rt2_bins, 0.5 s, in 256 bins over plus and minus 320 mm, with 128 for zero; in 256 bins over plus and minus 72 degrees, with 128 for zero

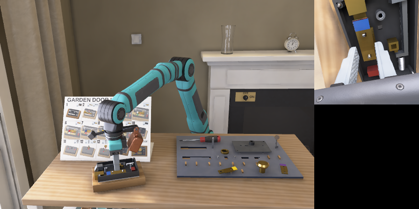R 805 -384 84, 0 0 -100, -95 -30 0, 27. Camera 1788 -126 681, -94 -9 -33, -8 100 -3

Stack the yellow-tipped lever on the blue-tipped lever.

0 119 177 133 133 128 125 183
